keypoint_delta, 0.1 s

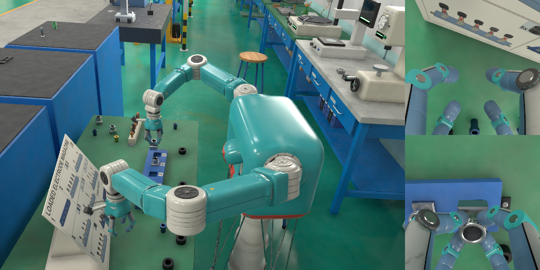R -168 842 1340, 0 100 -1, 73 0 69, 18, tips 0 -15 122, 16 0 121, 0 16 122, -16 0 122. L -213 831 798, -1 100 1, -97 -1 24, 42, tips 0 28 123, 28 0 123, 0 -28 123, -27 0 123. Base. Camera 936, 3 51 86, 100 -7 0

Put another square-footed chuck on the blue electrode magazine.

R514514499513501510491501491t500526481i466500473m500464470r536500470 L500500500495500500504500498t500500500i500500500m500500500r500500501
